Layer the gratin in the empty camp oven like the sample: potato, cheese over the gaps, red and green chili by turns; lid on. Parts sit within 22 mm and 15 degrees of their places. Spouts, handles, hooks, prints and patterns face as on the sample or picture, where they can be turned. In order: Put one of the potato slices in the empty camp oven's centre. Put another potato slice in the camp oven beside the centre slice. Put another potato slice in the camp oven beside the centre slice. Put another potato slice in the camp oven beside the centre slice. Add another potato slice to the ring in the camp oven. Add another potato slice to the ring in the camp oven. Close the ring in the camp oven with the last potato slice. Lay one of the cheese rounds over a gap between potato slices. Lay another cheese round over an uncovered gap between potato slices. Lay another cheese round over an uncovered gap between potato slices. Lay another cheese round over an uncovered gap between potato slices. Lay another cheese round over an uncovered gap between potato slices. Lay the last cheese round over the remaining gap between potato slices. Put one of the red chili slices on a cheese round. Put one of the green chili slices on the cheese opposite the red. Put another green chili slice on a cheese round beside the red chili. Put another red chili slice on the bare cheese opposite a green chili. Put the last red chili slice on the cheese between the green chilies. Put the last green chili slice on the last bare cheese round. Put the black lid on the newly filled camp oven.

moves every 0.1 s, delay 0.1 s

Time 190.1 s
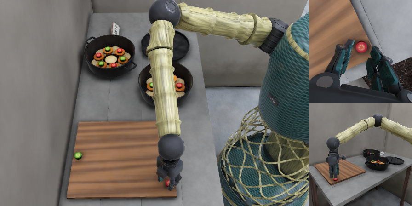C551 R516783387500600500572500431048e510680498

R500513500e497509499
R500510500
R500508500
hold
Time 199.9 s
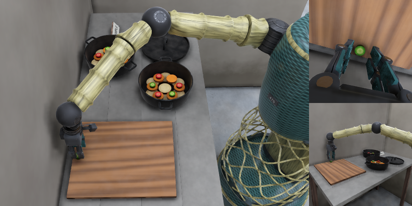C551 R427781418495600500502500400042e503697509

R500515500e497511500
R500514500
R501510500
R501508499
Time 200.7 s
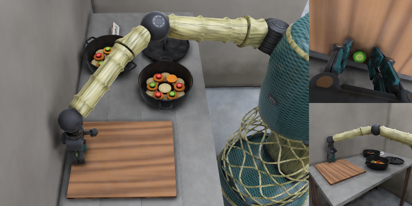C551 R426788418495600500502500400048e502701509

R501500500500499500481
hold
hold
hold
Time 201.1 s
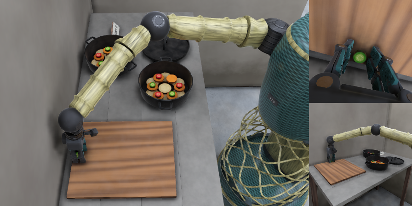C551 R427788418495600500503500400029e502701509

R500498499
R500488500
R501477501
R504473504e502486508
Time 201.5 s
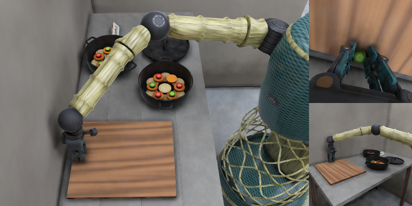C551 R427785418495600500503500400029e503698510

R506476505e502487511
R505486504
hold
hold
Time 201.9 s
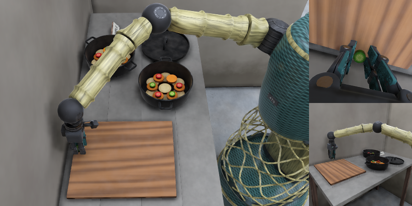C551 R428777420495600500503500400029e503694513

hold
hold
R507498507500501500500
R515496516500502500500
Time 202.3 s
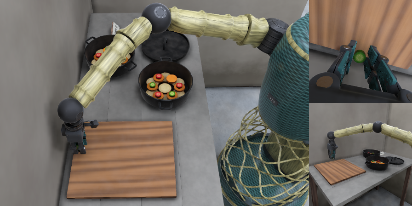C551 R429777421495600500502500400029e504693515

R525492527500504500500e503481537
R532490533500505500500e506478546
R536491537500506500500e508478550
R537491538500506499500e510480548
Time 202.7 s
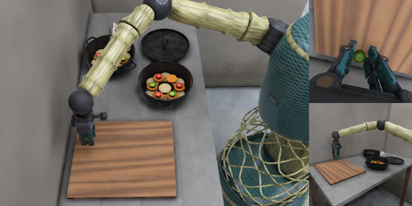C551 R440774432494600500497500400029e506684533

R537491538500506499500e512481547
R537491538501506499500e514483546
R537491538501505499500e515486544
R536491538500505499500e516488543
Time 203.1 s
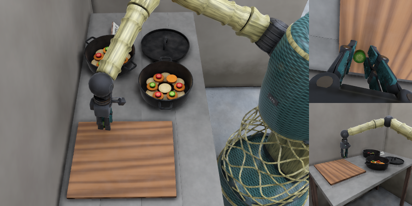C551 R456770449494600500488500401029e512676554

R536491538500506499500e518489544
R537491539501506499500e519491544
R537492538501506499500e520495544
R537492537500506499500e521497544
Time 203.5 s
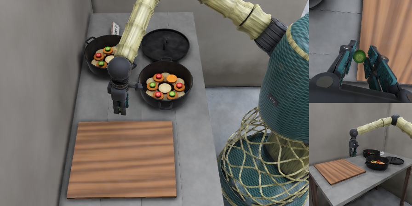C551 R473767468494600501478499402029e520672574

R537493539500506499500e523499545
R537494539501506499500e523502544
R537497538501506499500e524507543
R537499538501506499500e525510544
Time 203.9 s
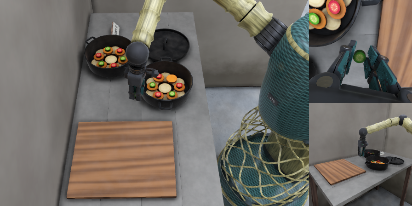C551 R487764483495600501471499404029e530674594

R537499539501506499500e526515544
R536499539501506499500e527519544
R536500538501505499500e529523545
R535500536501505499500e528528542
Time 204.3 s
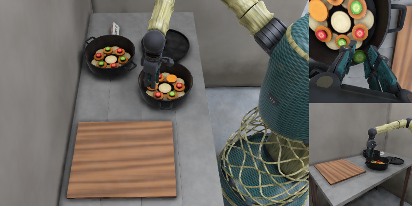C551 R503764500495600501463499407029e542682614

R532499533501505499500
R529500530501505499500
R525501526501504500500
R522502523501504500500
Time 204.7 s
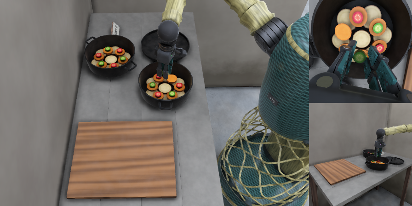C551 R516765514495600502456499410029e554697629

R519503519501503499500e516538521
R515505516501502499500e512539516
R509508511501502499500
R505508506
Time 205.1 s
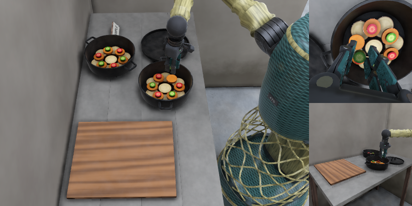C551 R523766522496600502453499412029e560712637

R503504502
hold
hold
hold
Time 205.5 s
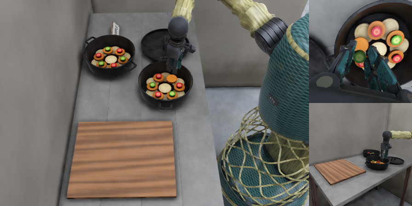C551 R524768523496600502452500412029e560714637

R500511500
R501523500
R501528500
R500527500
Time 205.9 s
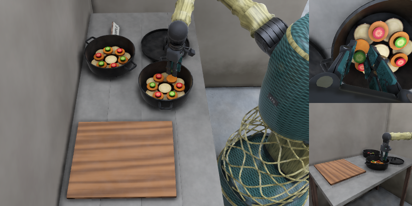C551 R524778523496600503452501412029e560715637

R500521499
R501514499
hold
R501501500
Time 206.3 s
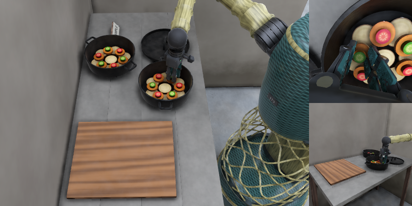C551 R524783523496600503452500412029e559716637

hold
hold
R500500499500500500512
hold
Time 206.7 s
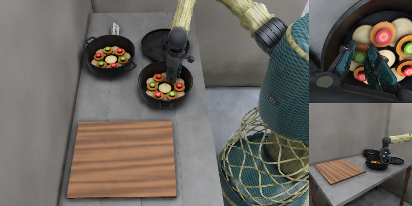C551 R524783523496600502452500412035e560716637

hold
hold
R500498500
R500489500
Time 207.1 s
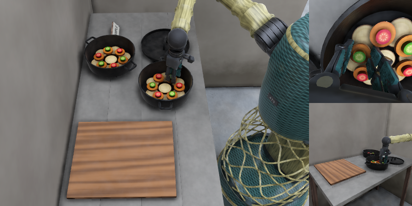C551 R524782523496600502452500412041e560716637

R500478499
R498466499
R493460499
R483465500
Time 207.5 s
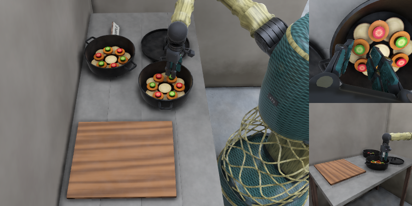C551 R523770523496600502452500412041e560713637

R473475500
R469486500
R470494499
R474497499
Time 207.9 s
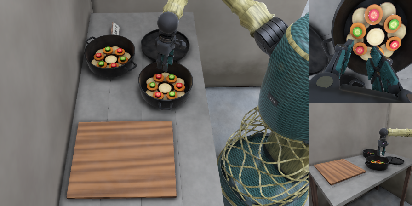C551 R509762523497600502452500412041e557705634

R479498500e493495494
R484499500e495497496
R488500500500500501500
hold
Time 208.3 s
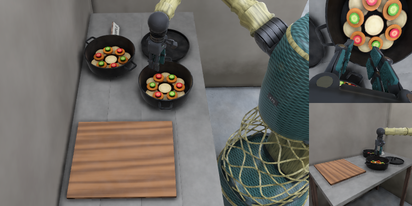C551 R503762523496600502452500412041e554702631

R499499499
hold
hold
B500500499
B500500491
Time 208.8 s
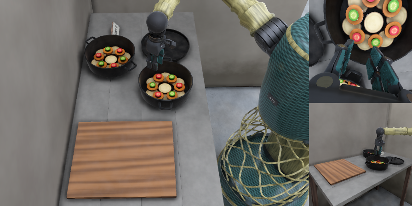C551 R502762523496600502452500412041e554702631

B500500477
R501500501 B500500461
R501500502 B500500448
B500500438
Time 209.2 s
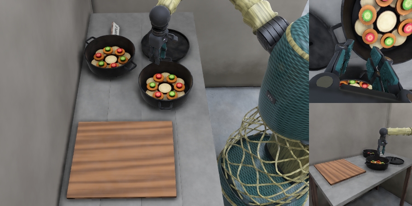C551 R509762544496600503441500419041e571703643

R501499500 B500500432
R501499500 B500500430
R501499500 B500500434
B500500443
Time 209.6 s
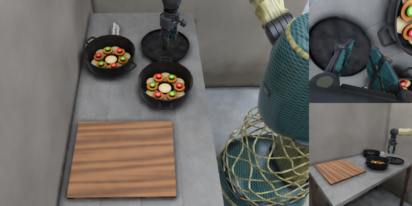C551 R525762576497600503426500433041e605703659

B500500454
R500500498 B500500469
R499500498 B500500485
R498500497
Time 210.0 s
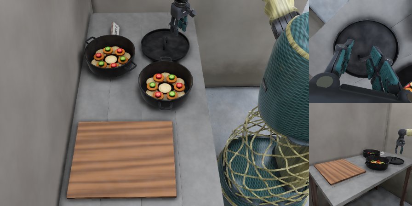C551 R532762586497600504421500439041e623703665

hold
R500499499
hold
hold
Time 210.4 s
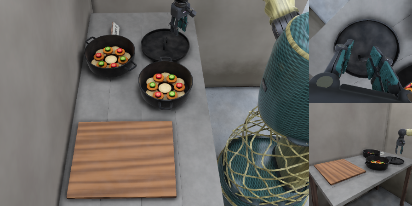C551 R532762586497600504421500439041e623702664

hold
R498500500500493500504
R496500500500485500500
R495501500500482500500
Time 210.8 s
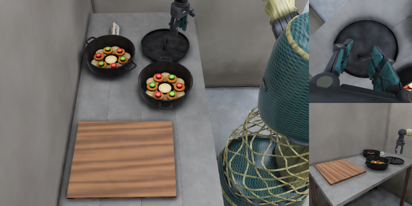C551 R531762586497600503428500430045e622702664

R495501501500482500500
R495500501499482499500
R495500500499482499500
R495500500500483500500
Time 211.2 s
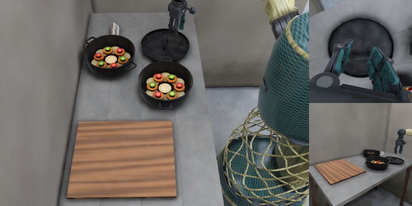C551 R528762586497600502453500412045e621701664

R496501500500483500500
R496501500500482500500
R496501501500482500500
R495500501500482500500
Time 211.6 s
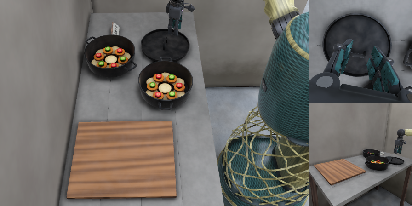C551 R526763587497600501478500402045e620701663

R496500500500483500500e498501500
R496500500500483500500e498502500
R496501500500482499500e497501500
R495501500500482499500
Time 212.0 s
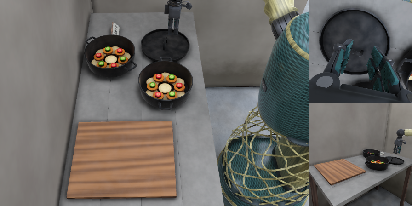C551 R525763587497600500501500400045e619701663

R495501500500482500500
R496501501500483500500
R496501501500483500500
R496501500500482500500
